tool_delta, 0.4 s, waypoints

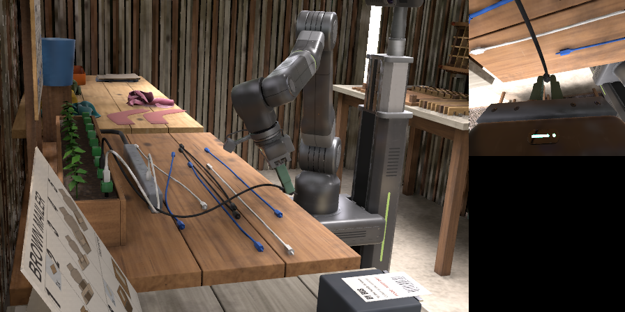R 142 382 1228, 43 90 6, -14 1 99, 13. Base. Camera 1275, 1 25 97, 100 -5 0

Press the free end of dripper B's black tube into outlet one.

R542590451495545479487 B500500500
